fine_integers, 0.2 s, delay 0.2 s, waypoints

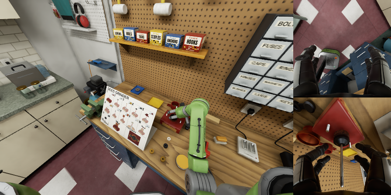R 556 -225 134, 54 13 -83, -23 97 0, 68, tips 19 -42 146, 18 42 147, -18 42 146, -18 -42 146. L 180 668 137, 0 0 -100, 99 15 0, 126, tips 18 74 147, 18 -74 147, -18 -74 147, -18 74 147. Base. Head -2 42. Camera 116 -2 688, 75 -3 -66, -4 -100 0
55638,-22506,13439,-2910,25391,930,6753,1884,-4172,14638,1842,4181,14651,-1842,4156,14637,-1842,-4153,14647,17995,66835,13691,-20434,-23859,12,12610,1842,7400,14658,1842,-7406,14655,-1842,-7406,14654,-1842,7408,14654,0,0,0,-410,7252

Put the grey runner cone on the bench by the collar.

55917,-22471,12969,-2916,25364,932,6869,1887,-4289,14635,1842,4180,14619,-1842,4214,14634,-1842,-4223,14649,17964,66826,13723,-20429,-23865,5,12610,1842,7402,14656,1842,-7410,14652,-1842,-7410,14652,-1842,7410,14652,-4,-19,1,-410,7254
